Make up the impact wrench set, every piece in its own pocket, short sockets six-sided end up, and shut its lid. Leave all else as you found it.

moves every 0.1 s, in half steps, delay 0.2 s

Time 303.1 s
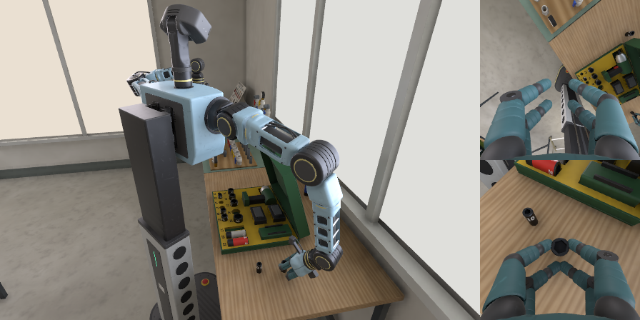C527 R539694415460578548576499565019t518483630i519518631m481506627r481495627e543577393 L447595581500600500590500457024t519520631i519480631m481480631r481520631e373561581

hold
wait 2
R498500500498500500500
R498504500496500498500
R500508500494500495500
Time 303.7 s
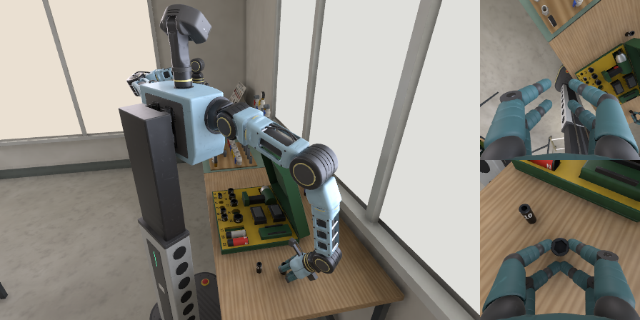C527 R539695415460578547576500565019t518483630i519518631m481506627r481495627e543578393 L447595581500600500590500457024t519520631i519480631m481480631r481520631e373561581

R500512502494500495500
R500512502494500497500
R498512502
R498508500
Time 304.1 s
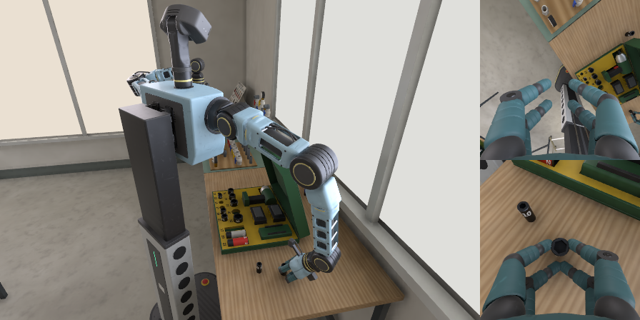C527 R539697416461580545576500565019t518483630i519518631m481506627r481495627e543578393 L447595581500600500590500457024t519520631i519480631m481480631r481520631e373561581

R498498500500500500500
hold
hold
hold
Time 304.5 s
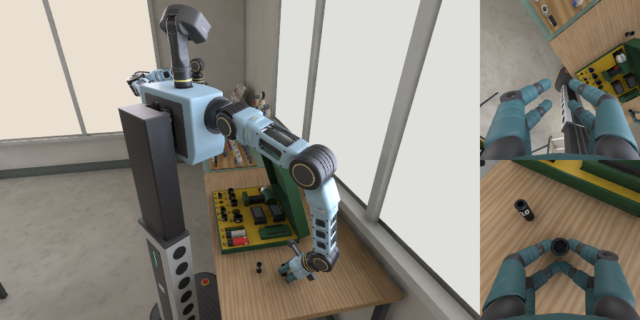C527 R539697416462581544576501565019t518483630i519518631m481506627r481495627e543579394 L446595581500600500590500457024t519520631i519480631m481480631r481520631e373561581

R498498498
hold
Rt500513495i500478490m500490495r500510495
Rt500505498i500491497m500496498r500504498
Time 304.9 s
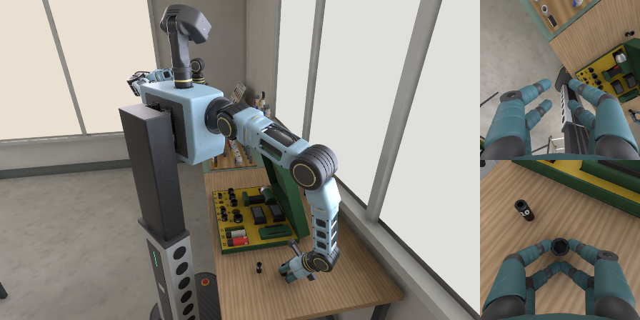C527 R539697416461581545576501565019t518483630i519518631m481506627r481495627e543579393 L447595581500600500590500457024t519520631i519480631m481480631r481520631e373561581

R498500500500500498500t500499500i500501500m500501500r500499500
Rt500497500i500503500m500503500r500497500
Rt500496500i500505500m500505500r500495500
hold
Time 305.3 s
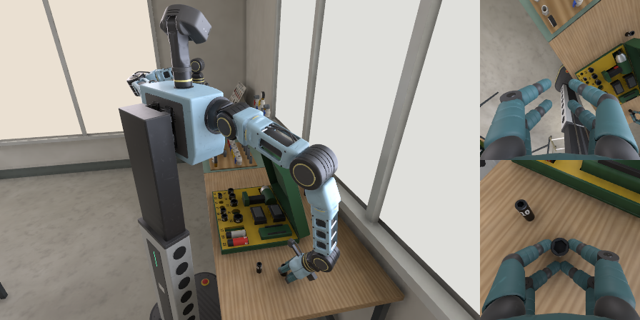C527 R539697416462581545576500565023t518480631i519520631m481508627r481493627e543578393 L447595581500600500590500457024t519520631i519480631m481480631r481520631e373561581

Ri500501500m500506501r500494501
Rm500508502r500491502
Ri500500501m500509503r500491503
Ri500501500m500508503r500492503
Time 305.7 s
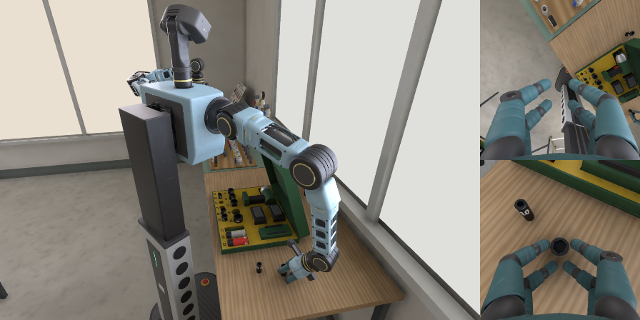C527 R539697416462581545576500565029t518478631i519522631m481514628r481486628e543578393 L447595581500600500590500457024t519520631i519480631m481480631r481520631e373561581

Rm500506502r500494502
hold
hold
R498476500t500494500i500505500m500507500r500494500
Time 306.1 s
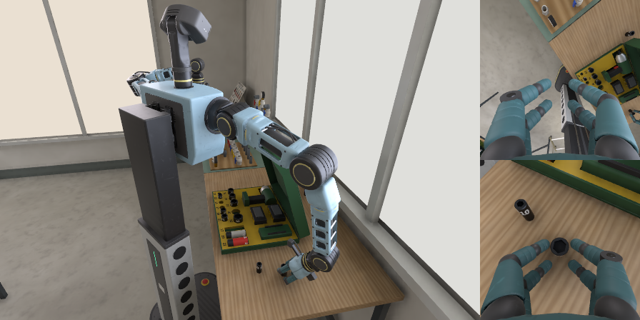C527 R539697416462581545576500565030t518478631i519523631m481522630r481478631e543578393 L447595581500600500590500457024t519520631i519480631m481480631r481520631e373561581

R496452500498500498500t500484500i500515500m500517500r500484500
R492430499498498496500
R484420500499492492500t500490500m500511500r500489500
R460424499502476480500i500505500
R435432503502458468500
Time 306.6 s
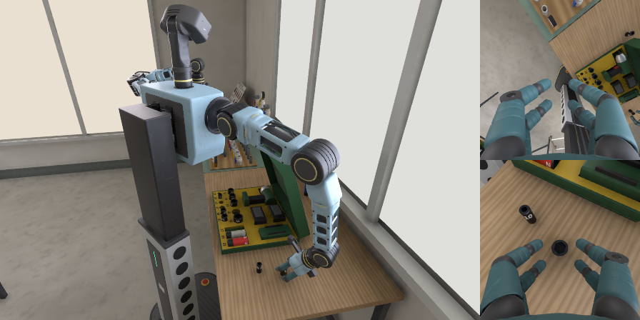C527 R539691416463582544576500565056t518463631i519535631m481536631r481465631e543569391 L447595581500600500590500457024t519520631i519480631m481480631r481520631e373561581

R409444502501442458500
R397454504499430452500
R391462506496424449500
R392468508492424449500
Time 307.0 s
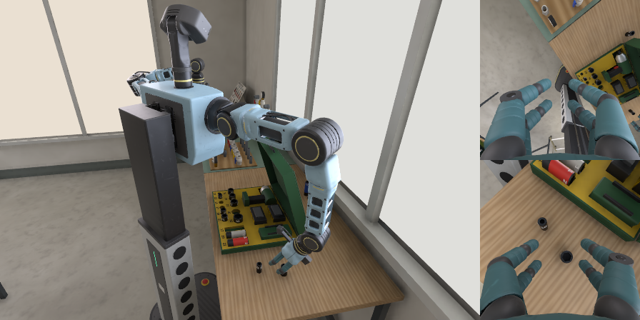C527 R530681416469588536560488579061t518461631i519538631m481538631r481462631e541555390 L447595581500600500590500457024t519520631i519480631m481480631r481520631e373561581

R410478512488432450500
R436486515485440452500
R480498518483446456500
R522506519482446460500
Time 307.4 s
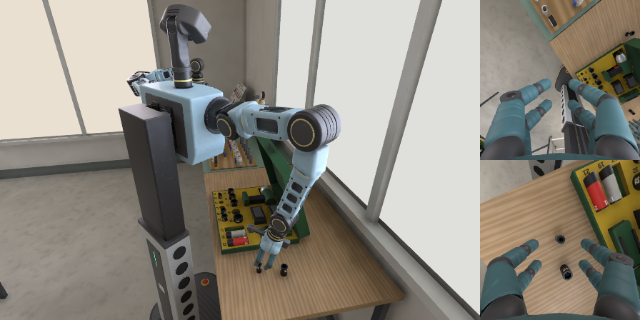C527 R515677417483596523521481596061t518461631i519538631m481538631r481462631e539551388 L447595581500600500590500457024t519520631i519480631m481480631r481520631e373561581

R562510517482436468500
R593512515483424476500
R612512511482416484500
R617512511483412490500
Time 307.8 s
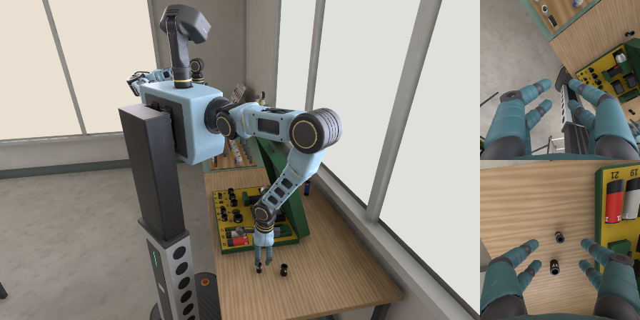C527 R518678419498599511487489599061t518461631i519538631m481538631r481462631e542554391 L447595581500600500590500457024t519520631i519480631m481480631r481520631e373561581

R603512512487422494500
R583516510490438499500
R554524506494460499500
R528532503496478500500
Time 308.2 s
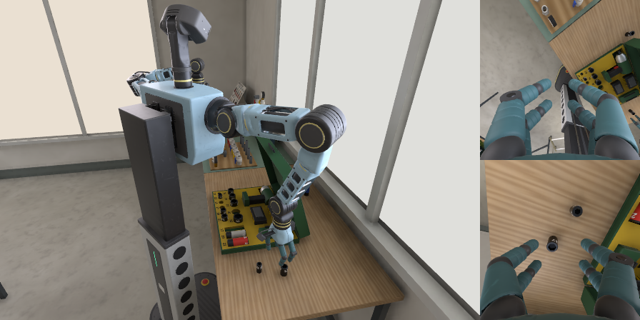C527 R535680420500600502446499584061t518461631i519538631m481538631r481462631e546554395 L447595581500600500590500457024t519520631i519480631m481480631r481520631e373561581

R510528501
R502518500
hold
hold
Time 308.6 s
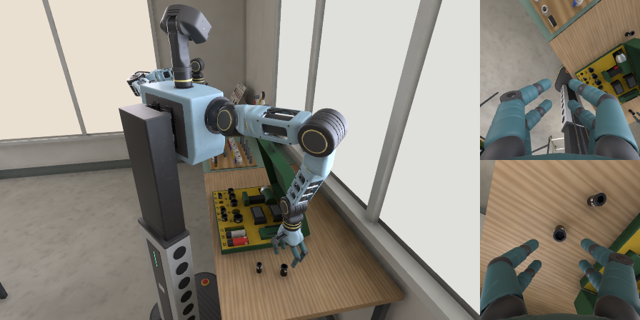C527 R540684421500600500436500577061t518461631i519538631m481538631r481462631e546558395 L447595581500600500590500457024t519520631i519480631m481480631r481520631e373561581

hold
hold
R498512498t500512500i500488500m500488500r500512500
R498528498
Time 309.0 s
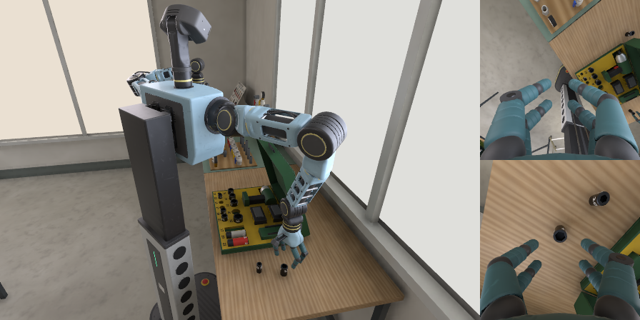C527 R540685421500600500436501577061t518461631i519538631m481538631r481462631e546558394 L447595581500600500590500457024t519520631i519480631m481480631r481520631e373561581

R496544498t500512500i500488500m500488500r500512500
R496550498502498500500t500512500i500488500m500488500r500512500
R498546498t500512500i500488500m500489500r500512500
R498536498t500511500i500488500m500489500r500512500
